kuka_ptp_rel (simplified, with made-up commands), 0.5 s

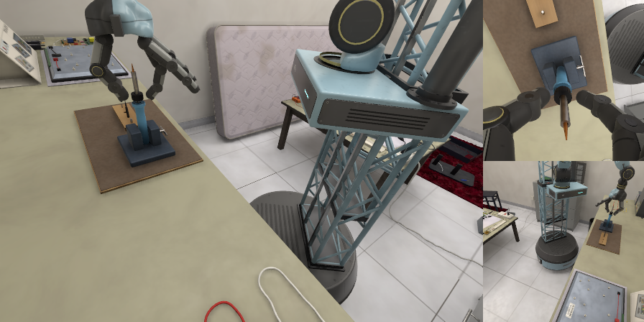R joints 18 29 46 120 -30 45 -151, 559 182 986, -4 -1 -100, -95 -32 4, 35, tips 0 -30 176, 30 124 157, 0 28 178, -30 125 157. Torso joints 515. Camera 323 682 1209, -3 -79 -61, -99 -5 10

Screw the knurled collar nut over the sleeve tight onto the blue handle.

PTP_REL {A1 1.15, A2 0.71, A3 1.86, A4 0.14, A5 -2.00, A6 0.61, A7 -7.14}
GRIP(34.1)
SET_thumb({thumb_x 0.0, thumb_y 0.9, thumb_z 0.0})
